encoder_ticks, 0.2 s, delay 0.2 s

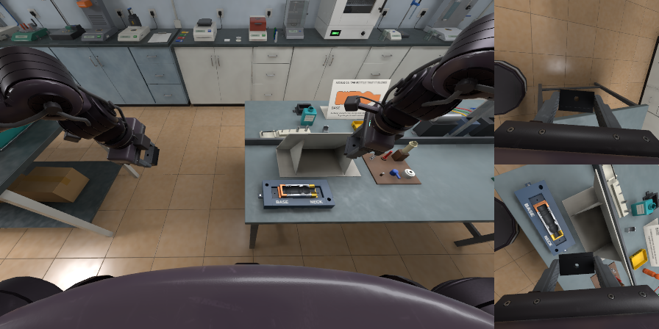R joints 143 68 -124 124 -83 6 -108, 455 -307 373, 34 -5 -94, 88 -33 33, 56. L joints 130 71 -116 126 -82 -1 54, 453 303 333, 34 5 -94, 94 0 34, 56. Torso joints 818. Base. Head 0 53. Camera 129 1 720, 60 0 -80, 0 -100 0
3672,2827,636,3459,1101,2117,818,56,3524,2856,723,3481,1113,2032,2657,56,818,0,0,2048,2047,2654

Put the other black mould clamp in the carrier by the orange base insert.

3673,2833,635,3456,1100,2116,811,46,3524,2849,725,3482,1113,2034,2665,46,818,9,-45,2048,2046,2654
